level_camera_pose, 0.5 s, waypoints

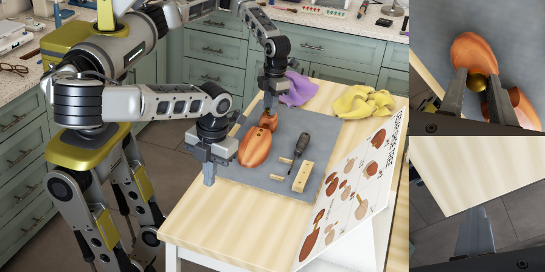R 41 716 918, 0 100 0, 83 0 -56, 0. L 239 793 1388, 0 100 0, 42 0 -91, 25. Base. Camera 876, 2 55 84, 100 -4 0
R510679479500600500583500444000 L560698597500600500542500409025 B500500500

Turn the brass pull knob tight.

L560699597500600500507500400021
